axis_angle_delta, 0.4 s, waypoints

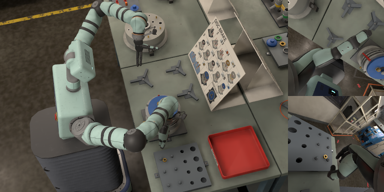R 432 -309 983, 0 0 -100, -57 -82 0, 14, tips 14 20 90, 14 57 90, 5 37 62. L 419 112 1112, -21 -89 -41, 9 -44 89, 71, tips 101 -4 42, 19 -89 104, 4 -85 108. Base. Camera 246 -1159 2545, 8 59 -80, 97 -23 -7

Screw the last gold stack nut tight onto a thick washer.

right position: -1.7 -4.7 -6.6; rotation: -0.01 0.01 1.00 26.9; gripper: 1.7; thumb: 0.0 0.0 0.0; index: 0.0 0.2 0.1; middle: 0.0 0.0 0.1
left position: 0.0 0.0 0.0; gripper: 7.1; thumb: 0.0 0.0 0.0; index: 0.0 -0.1 0.0; middle: 0.0 -0.1 -0.1
base: 0.0 0.0 0.0
